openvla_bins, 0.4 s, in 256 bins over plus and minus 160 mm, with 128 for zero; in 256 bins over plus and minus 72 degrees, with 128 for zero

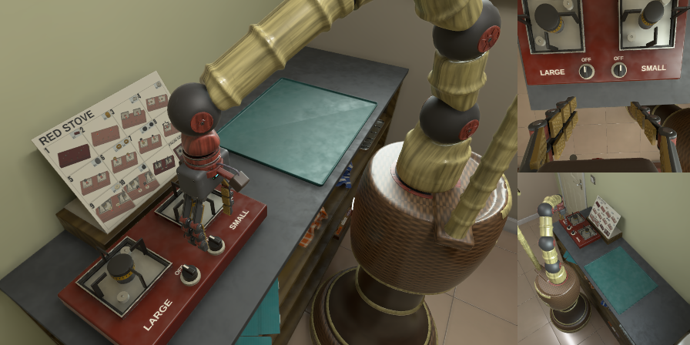R -95 108 724, 2 74 67, 53 -58 62, 90. Base. Camera 816, -2 -74 -67

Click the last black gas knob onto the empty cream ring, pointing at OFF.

done
